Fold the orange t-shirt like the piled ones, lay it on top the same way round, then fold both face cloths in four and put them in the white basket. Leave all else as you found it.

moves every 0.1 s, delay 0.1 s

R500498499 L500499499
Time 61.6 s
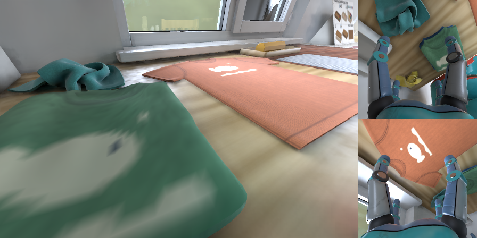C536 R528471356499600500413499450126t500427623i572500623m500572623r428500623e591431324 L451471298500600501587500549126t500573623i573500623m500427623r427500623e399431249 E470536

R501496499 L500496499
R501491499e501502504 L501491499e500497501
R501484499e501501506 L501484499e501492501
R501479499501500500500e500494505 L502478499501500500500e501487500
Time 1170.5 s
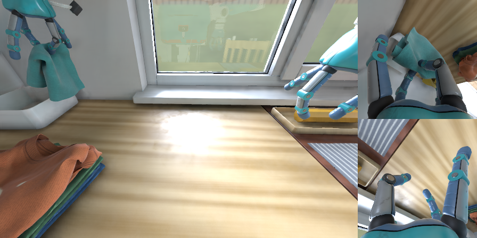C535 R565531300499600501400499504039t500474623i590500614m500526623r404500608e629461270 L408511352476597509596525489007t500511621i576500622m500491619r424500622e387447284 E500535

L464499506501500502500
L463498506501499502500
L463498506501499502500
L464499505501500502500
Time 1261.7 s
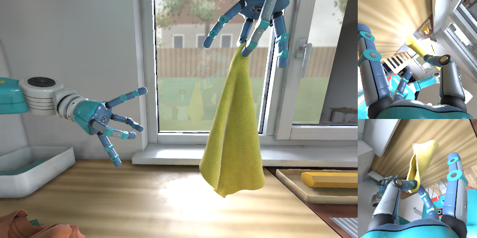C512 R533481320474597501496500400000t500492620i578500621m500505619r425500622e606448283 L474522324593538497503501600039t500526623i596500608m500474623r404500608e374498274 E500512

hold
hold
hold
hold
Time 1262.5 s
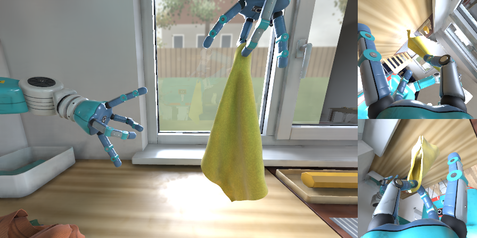C512 R533481319474597501496500400000t500492620i578500621m500505619r425500622e606448283 L474522324593538497503501600039t500526623i596500608m500474623r404500608e374498274 E500512

hold
hold
hold
hold
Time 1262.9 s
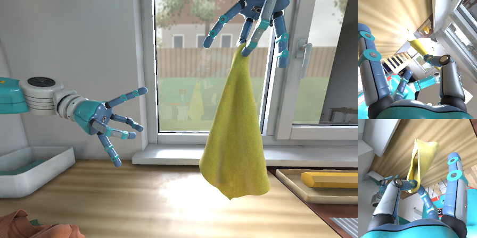C512 R533481320474597501496500400000t500492620i578500621m500505619r425500622e606449283 L474522324593538497503501600039t500526623i596500608m500474623r404500608e374498274 E500512

hold
hold
hold
hold
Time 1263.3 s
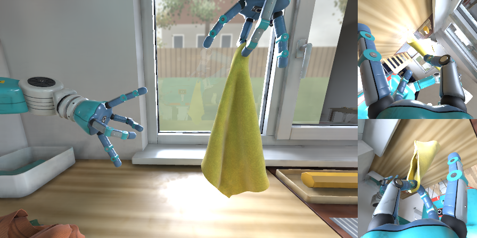C512 R533481320474597501496500400000t500492620i578500621m500505619r425500622e606448283 L474522324593538497503501600039t500526623i596500608m500474623r404500608e374498274 E500512

hold
hold
hold
hold
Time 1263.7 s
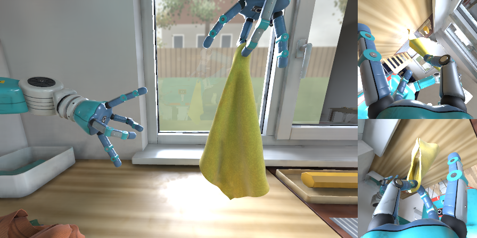C512 R533481319474597501496500400000t500492620i578500621m500505619r425500622e606448283 L474522324593538497503501600039t500526623i596500608m500474623r404500608e374498274 E500512

hold
hold
hold
hold
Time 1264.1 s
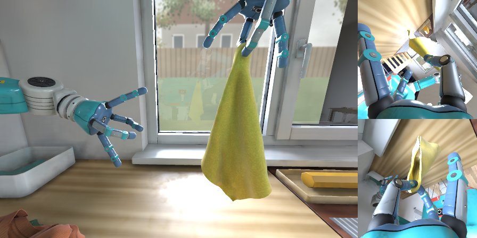C512 R533481319474597501496500400000t500492620i578500621m500505619r425500622e606448283 L474522324593538497503501600039t500526623i596500608m500474623r404500608e374498274 E500512

hold
hold
hold
hold
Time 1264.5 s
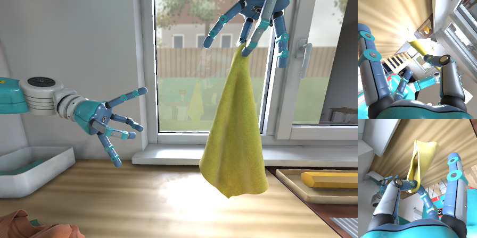C512 R533481319474597501496500400000t500492620i578500621m500505619r425500622e606448283 L474522324593538497503501600039t500526623i596500608m500474623r404500608e374498274 E500512

hold
hold
hold
hold
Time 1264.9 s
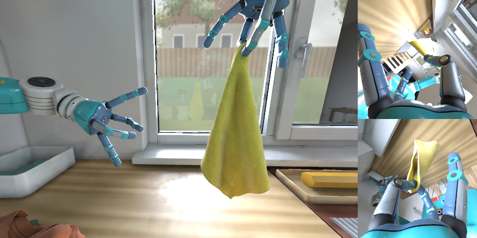C512 R533481319474597501496500400000t500492620i578500621m500505619r425500622e606448283 L474522324593538497503501600039t500526623i596500608m500474623r404500608e374498274 E500512

hold
hold
hold
hold
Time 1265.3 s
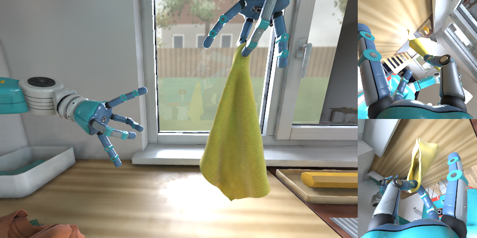C512 R533481319474597501496500400000t500492620i578500621m500505619r425500622e606448283 L474522324593538497503501600039t500526623i596500608m500474623r404500608e374498274 E500512

hold
hold
hold
hold
